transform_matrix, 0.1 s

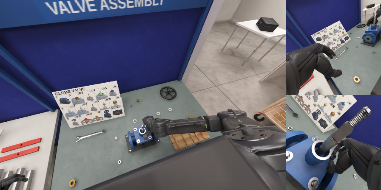R 353 -124 130, -1 3 -100, 99 17 -1, 12, tips 14 20 90, 16 52 90, 6 38 55, -8 35 49, -18 35 44. L 224 444 260, 0 -40 -92, -93 34 -15, 47, tips 13 -10 104, 20 -69 105, 5 -69 105, -8 -34 55, -18 -33 50. Base. Head -18 53. Camera 120 -22 802, 57 -19 -80, -31 -95 0
right matrix: -0.168 0.986 -0.015 0.353 0.985 0.169 0.026 -0.124 0.028 -0.010 -1.000 0.130; gripper: 0.012; thumb: 0.014 0.020 0.090; index: 0.016 0.052 0.090; middle: 0.006 0.038 0.055; ring: -0.008 0.035 0.049; little: -0.018 0.035 0.044
left matrix: -0.369 -0.929 -0.004 0.224 -0.851 0.339 -0.401 0.444 0.374 -0.145 -0.916 0.260; gripper: 0.047; thumb: 0.013 -0.010 0.104; index: 0.020 -0.069 0.105; middle: 0.005 -0.069 0.105; ring: -0.008 -0.034 0.055; little: -0.018 -0.033 0.050
base: 0.000 0.000 0.000
head: -0.317 0.924

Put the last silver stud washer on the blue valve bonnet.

right matrix: -0.167 0.986 -0.014 0.355 0.985 0.168 0.027 -0.124 0.029 -0.009 -1.000 0.131; gripper: 0.016; thumb: 0.014 0.021 0.090; index: 0.013 0.064 0.091; middle: 0.005 0.037 0.061; ring: -0.008 0.033 0.052; little: -0.017 0.032 0.047
left matrix: -0.369 -0.930 -0.004 0.224 -0.851 0.339 -0.401 0.444 0.374 -0.144 -0.916 0.260; gripper: 0.046; thumb: 0.013 -0.009 0.104; middle: 0.005 -0.068 0.105; ring: -0.008 -0.034 0.056; little: -0.017 -0.032 0.050
